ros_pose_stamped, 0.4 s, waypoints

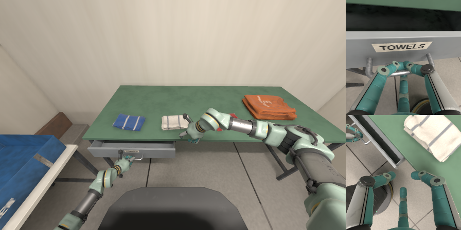R 524 -77 921, 31 35 -88, 35 -91 -24, 40, tips 0 -28 147, 24 14 147, -24 14 146. L 499 283 709, 77 -21 -60, 17 -85 50, 0, tips 0 7 145, 2 -2 146, -7 -3 146. Base. Head 0 42. Camera 110 1 1463, 74 0 -67, 0 -100 0
right_pose: {position: {x: 0.5245, y: -0.0774, z: 0.9206}, orientation: {x: -0.958, y: -0.153, z: -0.188, w: 0.154}}
right_gripper: {position: 0.0403}
right_thumb: {thumb_x: 0.0000, thumb_y: -0.0283, thumb_z: 0.1467}
right_index: {index_x: 0.0244, index_y: 0.0140, index_z: 0.1467}
right_middle: {middle_x: -0.0244, middle_y: 0.0138, middle_z: 0.1465}
left_pose: {position: {x: 0.4986, y: 0.2830, z: 0.7093}, orientation: {x: 0.875, y: 0.187, z: 0.397, w: 0.204}}
left_gripper: {position: 0.0000}
left_thumb: {thumb_x: 0.0000, thumb_y: 0.0067, thumb_z: 0.1454}
left_index: {index_x: 0.0021, index_y: -0.0024, index_z: 0.1456}
left_middle: {middle_x: -0.0074, middle_y: -0.0031, middle_z: 0.1456}
base: {forward: 0.0000, left: 0.0000, turn_left: 0.000}
head: {pan: 0.001, tilt: 0.733}

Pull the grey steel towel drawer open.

right_pose: {position: {x: 0.5242, y: -0.0774, z: 0.9208}, orientation: {x: -0.958, y: -0.153, z: -0.188, w: 0.154}}
right_gripper: {position: 0.0404}
right_thumb: {thumb_x: 0.0000, thumb_y: -0.0285, thumb_z: 0.1469}
right_index: {index_x: 0.0245, index_y: 0.0145, index_z: 0.1468}
right_middle: {middle_x: -0.0242, middle_y: 0.0135, middle_z: 0.1464}
left_pose: {position: {x: 0.4338, y: 0.2838, z: 0.7110}, orientation: {x: 0.875, y: 0.186, z: 0.397, w: 0.204}}
left_gripper: {position: 0.0459}
left_thumb: {thumb_x: 0.0000, thumb_y: -0.0225, thumb_z: 0.1228}
left_index: {index_x: -0.0327, index_y: 0.0188, index_z: 0.1073}
left_middle: {middle_x: 0.0282, middle_y: 0.0167, middle_z: 0.1095}
